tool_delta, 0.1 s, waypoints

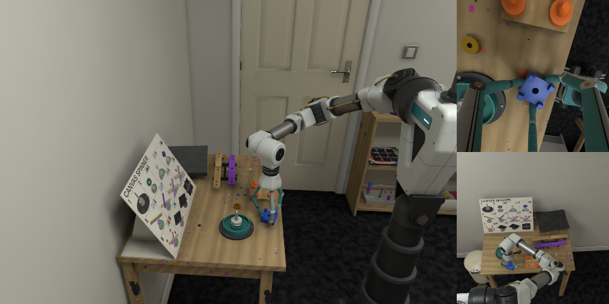R 150 884 1035, 0 100 0, 92 -1 -40, 51, tips 0 -25 198, 30 16 199, -31 17 199. Base. Camera 900, 0 50 87, 100 0 0

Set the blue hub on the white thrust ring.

R500500480501501499485t500515496i476488493m524488493 B500500500
